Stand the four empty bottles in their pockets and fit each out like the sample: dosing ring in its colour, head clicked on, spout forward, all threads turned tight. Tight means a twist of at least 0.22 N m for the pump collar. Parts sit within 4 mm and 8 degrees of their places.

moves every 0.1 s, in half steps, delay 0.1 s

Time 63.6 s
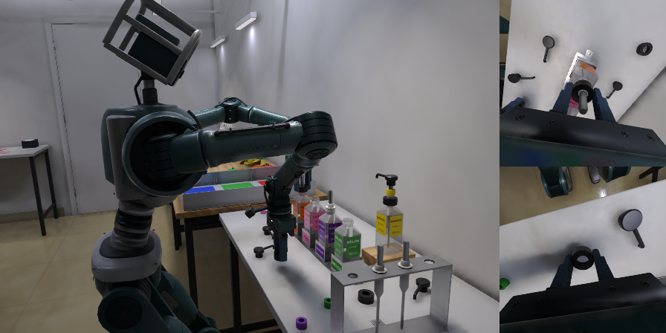C512 R521618500500600500471500596037e536521439 L544588564499600500590501543037e482518602

R549388518499470502500 L502500501501608498500
R559392520500470500500 L502500501501618498500
R564396523500470500500e488460496 L502500501501620498500
R569402523500468500500 L503500499502620501500
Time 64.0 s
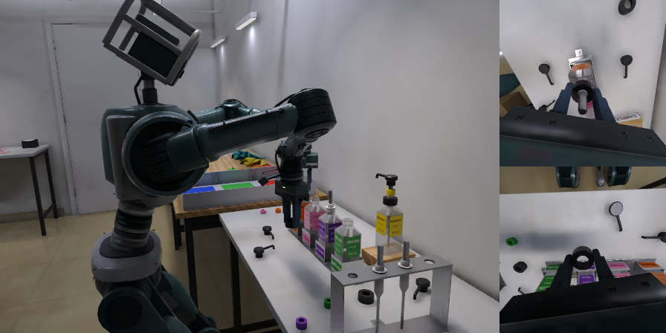C512 R531594504500600500451500587037e534510434 L544588564500600500596500472037e482520602

R573404528500468500500 L503502499502620501500e504504497
R581412529500470500500 L503502499501620498500
R583424530500472500500 L503500499500620500500
R574456526498476499500 L501500498500620500500
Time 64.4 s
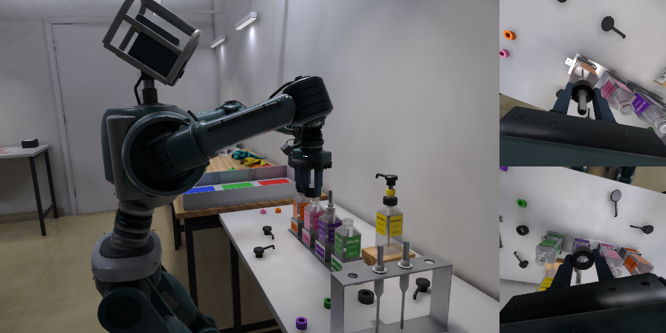C512 R547573509500600500432499574037e532504436 L545588564500600500540500408037e482521602

R561488521498484499500 L501502498500620500500
R538516514501492498500 L500502500500620500500
R515534505 L500502500500620500500e500498500
R503542499 L500502500502620501500
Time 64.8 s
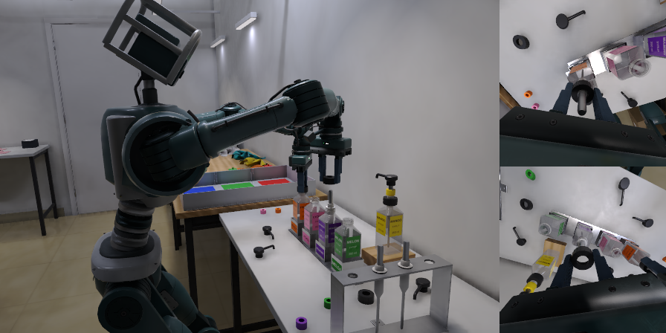C512 R560569514500600500424500565037e533507444 L545588563500600500455500411037e482523603

R500538500 L498502499502620501500
R500524500 L500502500502620501500
L499502502502620501500
L499502502503618499500
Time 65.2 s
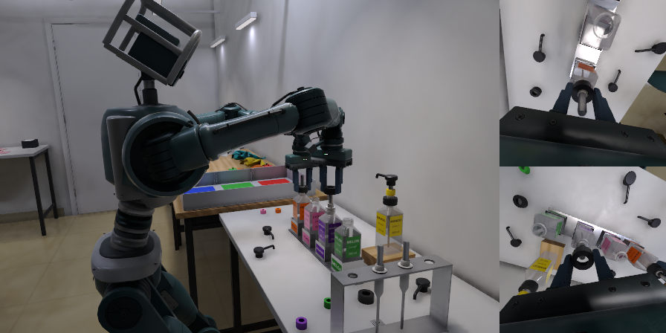C512 R560576514500600500424500565037e534510444 L545588563500600500403500478037e482523603

L499502502503618499500
L500502500502620501500
L500502500502622501500
L500502500502620501500
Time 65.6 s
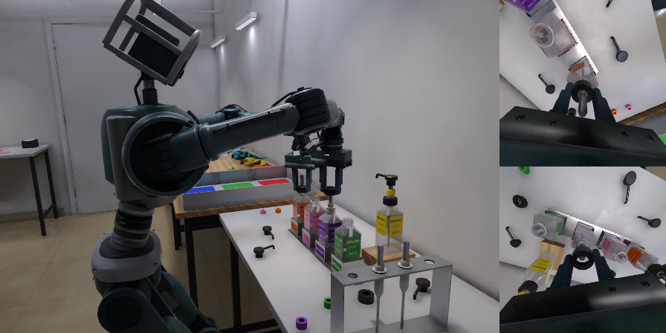C512 R560576514500600500424500565037e534510444 L544589563500600500420500560037e482525603

L499502502502620501500e500498500
L499502502502620501500
L499502502502612501500
L499500502502572501500
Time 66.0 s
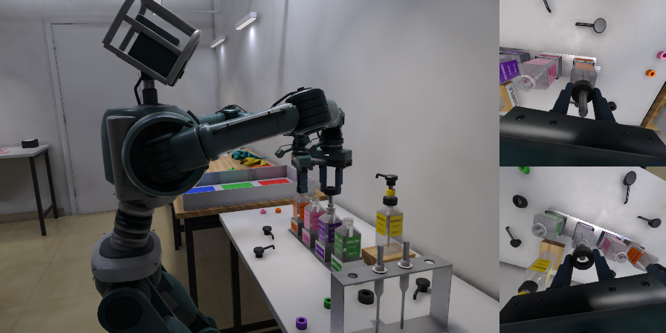C512 R560576514500600500424500565037e534510444 L544589563500600500495500600037e481525604

hold
hold
hold
L500500500502500501511
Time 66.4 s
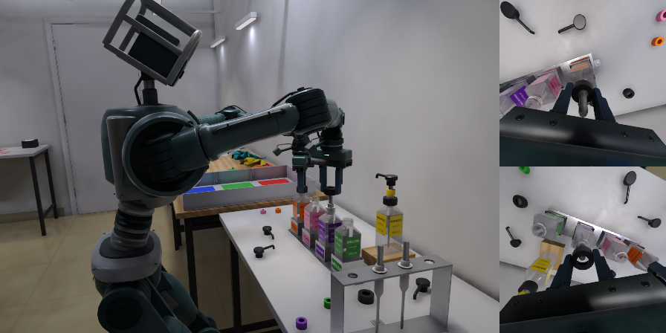C512 R560576514500600500424500565037e534510444 L544589564500600499527500596037e481526604

hold
hold
hold
R500514500e500498504 L502500501500476500500
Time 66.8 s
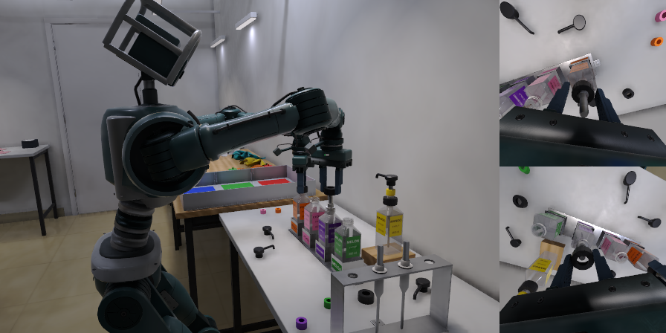C512 R560576514500600500424500565037e534510444 L544589564500600500527500596048e481526604

R501534498 L502498501500430500500
R501544498 L503498499498396499500
R501542498 L501500498498384499500
R502530501 L500500500498382499500e501490498
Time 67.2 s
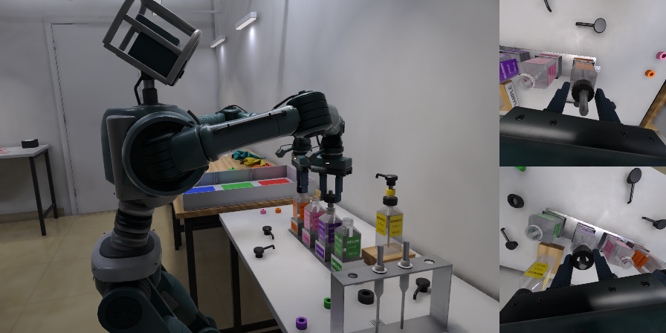C512 R560583514500600500424500565037e534512444 L545588564500600500473500596048e482525603

R499520502 L500500500500382500500
R500510500 L500498500501384498500
R500504500 L500500500500382500500
R499502502 L499500502498382499500
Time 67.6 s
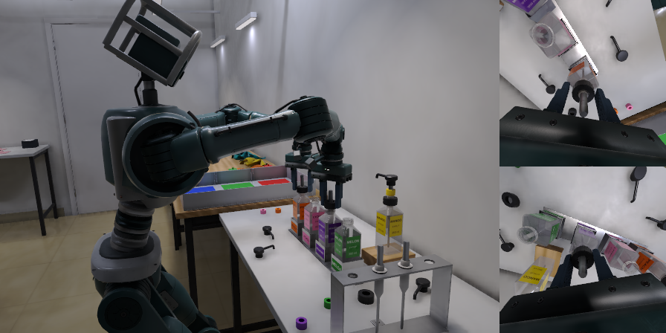C512 R560587514500600500424500565037e535515445 L545588563500600500409500543048e482524603

R499502502 L500500500498382499500
R499504502 L500500500499384497500
R500504500 L500500500501384498500e501490498
R500504500 L500500500500382500500
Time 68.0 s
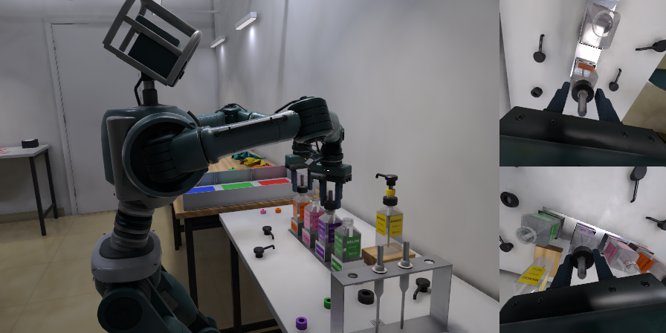C512 R560588514500600500424500565037e535515445 L545588564500600500409500459048e482524603

L501500498498382499500
L500502500498382499500
L499500502499382497500
L500498500501384498500e498488499
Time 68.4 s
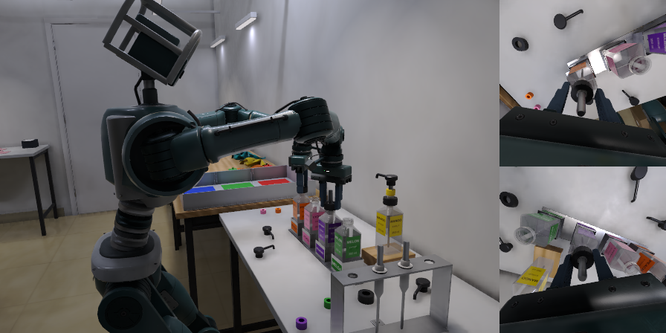C512 R560588514500600500424500565037e535515445 L545589564500600500472500404048e482523603

L500500500500382500500
L500500500498384499500
L500500500498382499500
L500500500498382499500e498488499
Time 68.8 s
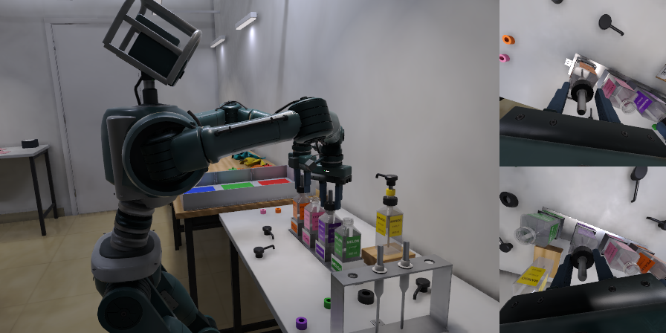C512 R560588514500600500424500565037e535515445 L545589564500600500554500416048e482521603

L500500500500384500500
L500500500500408500500
L500500500500454500500
hold
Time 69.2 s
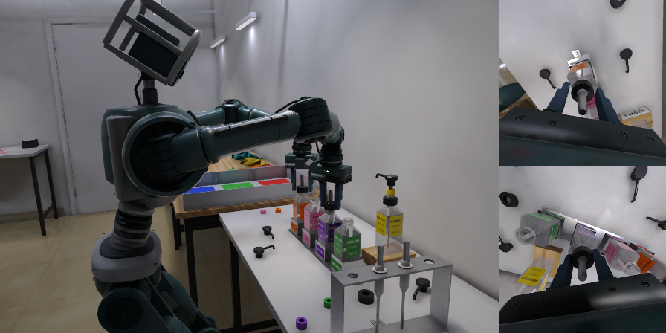C512 R560588514500600500424500565037e535515445 L545589564500600500596500473048e482519602

hold
L501498498500500500460
L501500498500500500460
L500500500500500500460
hold
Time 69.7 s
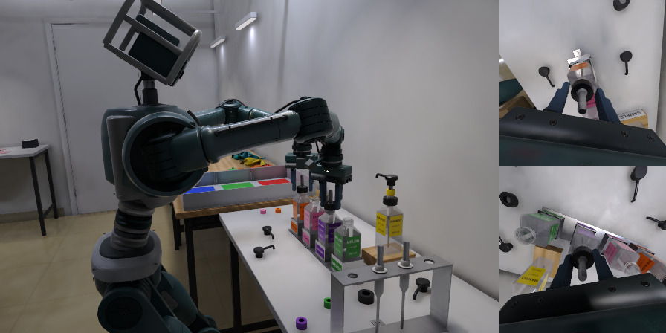C512 R560588514500600500424500565037e535515445 L545588564500600500597500475048e482519602

hold
hold
L500500500500500500460
L500500500500500500490
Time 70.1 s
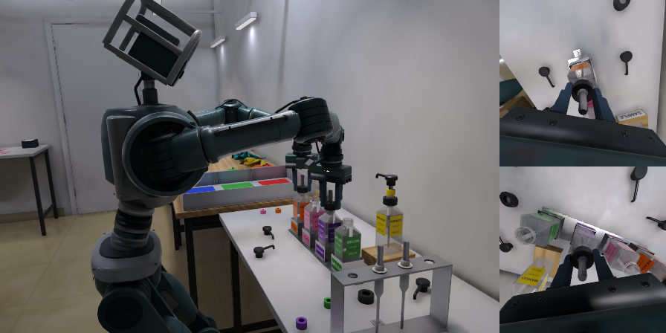C512 R560588514500600500424500565037e535515445 L545589564500600500597500475037e482519602

L500500500500500500490
R500502500 L500500500500500500490
R500504500500504500500
R500504500500528500500
R500504500499556502500
R500504500499588502500
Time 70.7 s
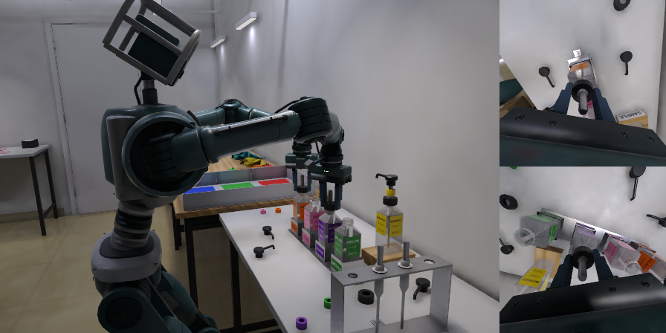C512 R560588514500600500429500570037e535515445 L545589564500600500597500475037e482519602

R500504500499608502500e496484509 L500500500500508500500
R500504500500618500500 L500500500500548500500
R500504500500620500500 L500500500500592500500
R500504500500622500500 L500502500502614501500
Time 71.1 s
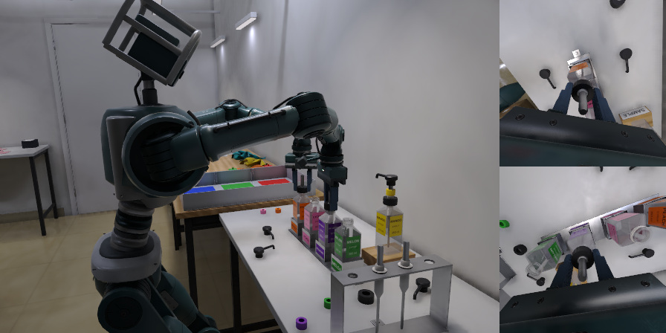C512 R560588514500600500493500600037e534512446 L545589564500600500592500462037e482520602

R500504500500622500500 L500502500502618501500
R499504502500620500500e495482511 L500502500502616501500
R499504502500620500500 L502502501502616501500
R499504502500622500500 L502502501502618501500
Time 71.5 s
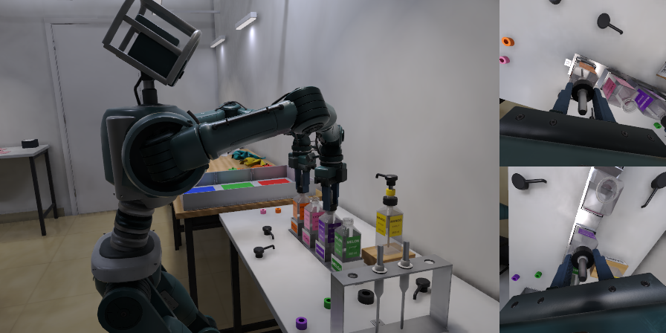C512 R560588514500600500573500569037e533509448 L545589563500600500533500406037e482522603

R500504500500620500500e492480512 L501502503502616501500
R500504500500620500500 L501502503502618501500
R499504502500620500500e497494505 L501502503502618501500
R500504500500622500500 L502502501503618499500
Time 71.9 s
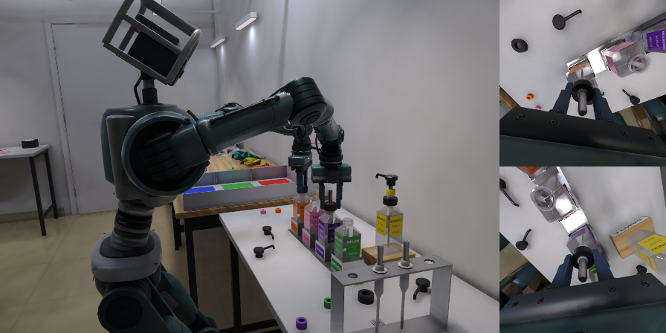C512 R560588514500600500599500488037e531505450 L545589563500600499450499413037e482523603

R502504501500622500500e501504498 L502502501503618499500e501498498
R501504503500622500500 L502502501503618499500
R502504501500620500500e500502500 L502502501503618499500
R500504500500620500500 L502502501503618499500
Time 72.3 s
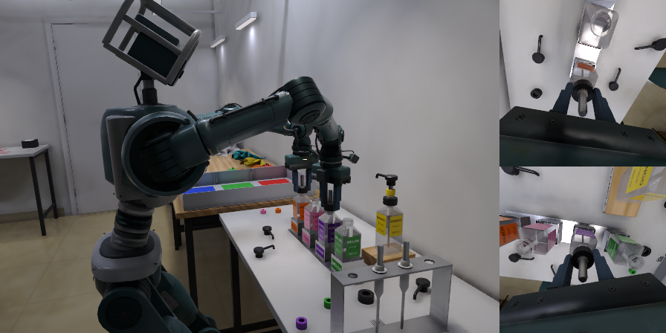C512 R560588514500600500554500416037e531505451 L544589563499600499402499481037e482524603

R500504500500622500500e503504499 L502502501500618500500
R499504502500620500500 L502502501500618500500
R502504501500620500500e503506499 L500502500500618500500
R502504501500620500500 L500502500501618498500
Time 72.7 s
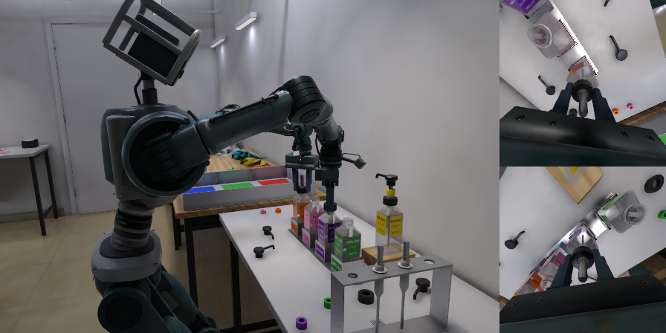C512 R560589514500600500469500405037e531504451 L545589564499600500422500562037e482525603

R500504500500620500500e503506499 L501502498502618501500
R499504502500618500500 L501502498502616501500
R500504500500612500500 L500502500502610501500
R500504500499572502500 L500502500500570500500
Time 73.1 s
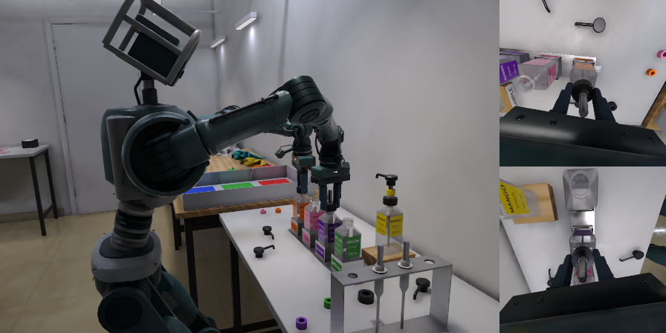C512 R560589514500600500407500463037e531504451 L545589563500600500496500600037e482526603

R500504500499528502500 L500502500500526500500
hold
hold
R500500500500500500500
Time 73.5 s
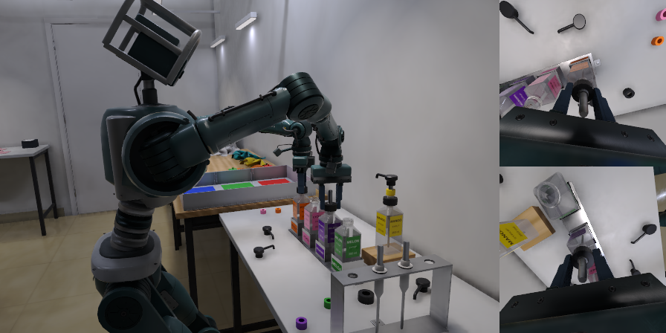C512 R560589514500600500400500495037e530503452 L545589563500600500527500596037e482526603

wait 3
R500500500500500500511 L500500500500500500511
hold
hold
L502500501
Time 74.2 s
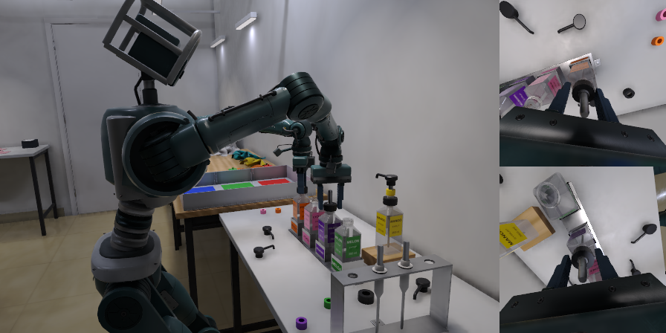C512 R560589514500600500400500495048e530503452 L545589563500600500527500596048e482526603

R502500501500496500500 L502500501500498500500
R502500501500460500500 L500500500500462500500
R500502500500416500500 L500500500500416500500
R500502500500392500500 L500500500500390500500
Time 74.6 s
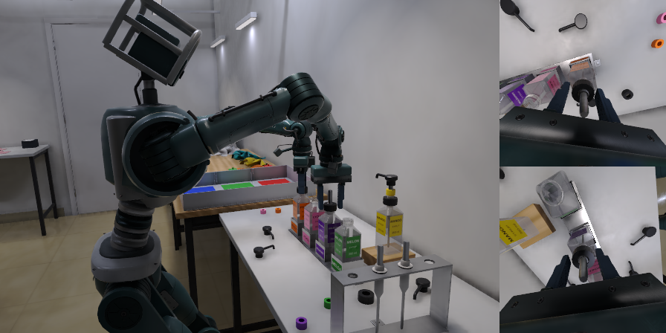C512 R560589514500600500401500484048e531503452 L545589564500600500517500599048e482526603

R500500500500386500500 L500500500498384499500
R501500498500384500500 L500500500498382499500
R500500500500384500500 L500500500498382499500e500494500
R500500500500386500500 L500500500500382500500
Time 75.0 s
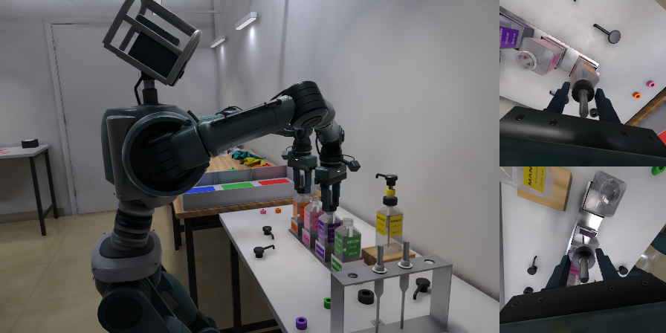C512 R560589514500600500444500417048e533508449 L545589564500600500438500579048e482527603

R500500500502386501500 L500500500501382498500
R501502498502386501500 L500500500499384497500
R500500500500386500500 L500500500498384499500e501490498
R500500500500384500500 L500500500498382499500
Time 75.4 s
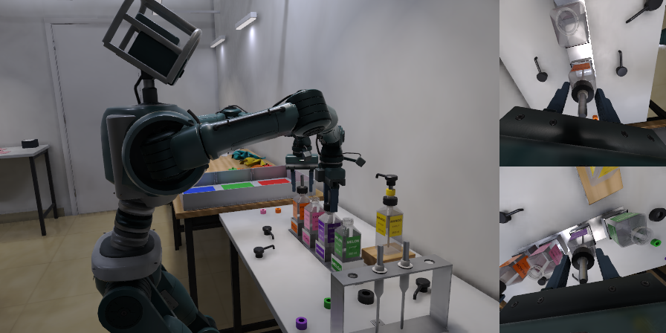C512 R560589514500600500525500403048e534512447 L545589563500600500400500505048e482526603

R500500500500384500500e502510496 L500500500500382500500
R501500498500386500500 L500500500500382500500
R500500500500384500500 L500500500498382499500
R500502500502384501500 L500500500499384497500
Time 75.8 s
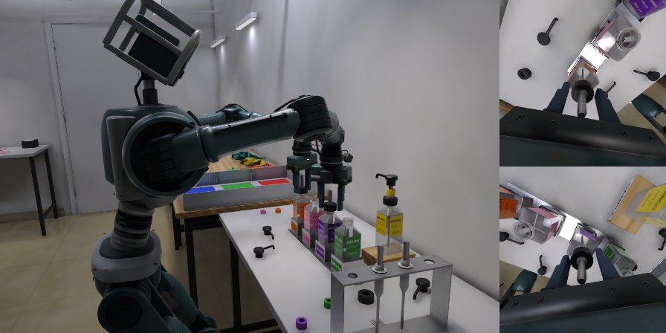C512 R560589514500600500589500454048e535514446 L545589563499600500432500427048e482524603

R500500500502386501500 L500500500501384498500
R500500500502384501500 L500500500500382500500
R500500500500384500500e501506498 L500500500498382499500e501490498
R500500500500384500500 L500500500498382499500
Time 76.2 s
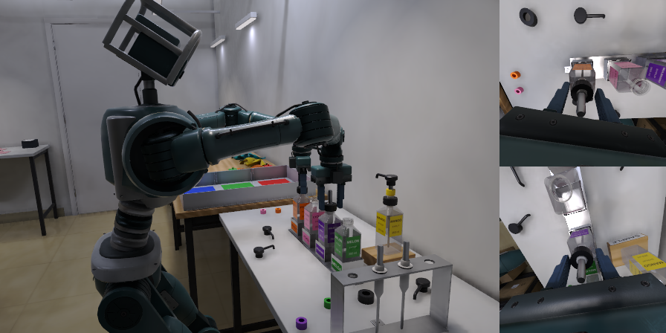C512 R560589514500600500593500536048e535518445 L545589563500600500510500401048e482524603

R500500500500386500500 L500498500500382500500
R501502498500386500500 L500500500500382500500
R500500500502388501460 L500500500501386498460
R500500500500422500460 L500500500501420498460
